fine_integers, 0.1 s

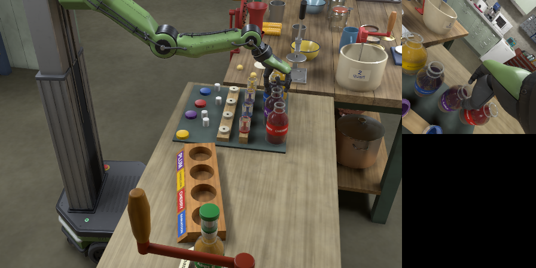R 719 -182 162, 0 -7 -100, 100 4 0, 30, tips 15 16 124, 15 78 126, 6 44 74, -10 40 67. Base. Camera 526 -1524 941, -5 81 -59, 100 5 -1
71950,-18233,16169,21479,22261,-773,3008,1476,1586,12448,1478,7807,12572,597,4381,7426,-1002,4007,6658,0,0,0

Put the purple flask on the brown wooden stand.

71858,-18252,15556,21474,22254,-759,2206,1474,2111,12445,1477,7293,12569,595,4383,7363,-1001,4020,6677,0,0,-3
